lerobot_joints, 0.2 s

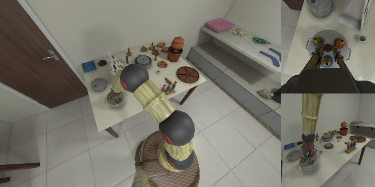R joints -34 25 40 85 0 2 1, 604 388 958, 40 27 -88, 56 -83 0, 29. Torso joints 349. Camera 40 184 1826, 53 -6 -84, -11 -99 0
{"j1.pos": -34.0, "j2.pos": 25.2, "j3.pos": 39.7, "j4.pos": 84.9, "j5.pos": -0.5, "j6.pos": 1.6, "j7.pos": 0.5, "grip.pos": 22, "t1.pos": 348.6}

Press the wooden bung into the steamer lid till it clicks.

{"j1.pos": -34.1, "j2.pos": 27.2, "j3.pos": 40.0, "j4.pos": 83.9, "j5.pos": -0.6, "j6.pos": 1.5, "j7.pos": 0.7, "grip.pos": 0, "t1.pos": 347.9}
